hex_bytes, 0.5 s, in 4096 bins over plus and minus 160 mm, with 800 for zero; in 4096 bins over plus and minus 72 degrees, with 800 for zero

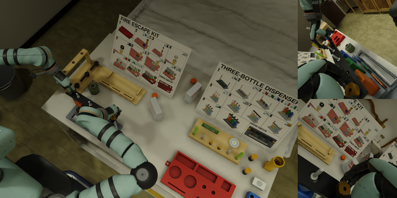R -160 1008 423, -1 100 0, 72 0 69, 19, tips 13 23 104, 20 55 105, 5 54 105. L -376 1007 561, 0 100 1, -84 -1 55, 19, tips 14 -22 104, 20 -54 106, 5 -54 105. Base. Camera 1192, 0 89 45, 100 0 0

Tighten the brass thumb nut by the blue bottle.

7F68047FE7F6805A0DF3C8008008008008008008008008008088017F880D7FCA15F1A7F08017FB800800800800800800800800800
